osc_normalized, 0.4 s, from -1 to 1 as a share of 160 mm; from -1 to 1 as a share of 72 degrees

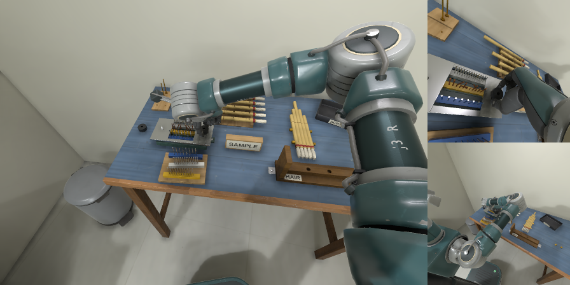R 570 -42 54, 0 0 -100, 85 -52 0, 12, tips 16 27 124, 15 65 125, 7 44 65, -10 41 57, -21 41 52. Base. Head -8 50. Camera 130 -12 513, 63 -9 -77, -14 -99 0

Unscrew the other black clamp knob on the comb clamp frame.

[0.001, -0.002, 0.001, -0.001, -0.006, 0.319, 1.00, -0.007, 0.004, -0.004, 0.000, 0.000, 0.000, 0.000, 0.003, -0.010, -0.004, 0.012, -0.009, -0.002, 0.005, -0.006, 0.000, 0.000, 0.000, 0.000, 0.000]
